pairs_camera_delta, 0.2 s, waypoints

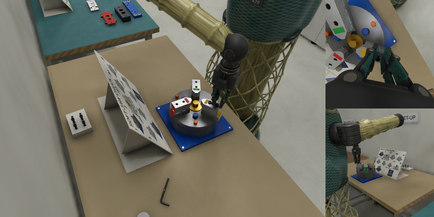R 216 -34 901, -1 65 76, 86 40 -33, 17. Base. Camera 832, 1 -65 -76

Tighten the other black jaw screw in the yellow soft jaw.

position x=+2 y=-2 z=+2 rotation rx=+0.1 ry=+0.0 rz=+0.0 | base forward=+0 left=+0 turn_left=+0.0
